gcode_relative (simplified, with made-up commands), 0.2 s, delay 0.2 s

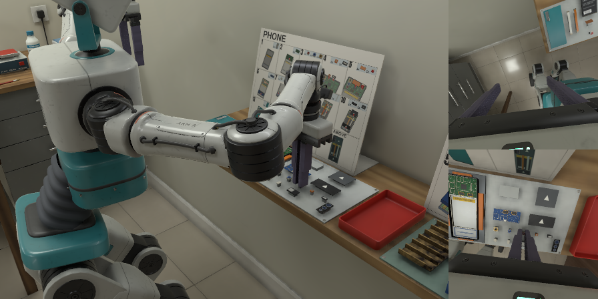R 442 -322 24, -1 0 -100, 17 -98 0, 8. L 235 281 218, 0 0 -100, 0 -100 0, 128. Base. Camera -88 -1009 569, 38 79 -47, 89 -45 -4

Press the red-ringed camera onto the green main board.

T1 G91 G1 X6.8 Y28.7 Z6.2 A0.0 B0.0 C0.0 S8.0
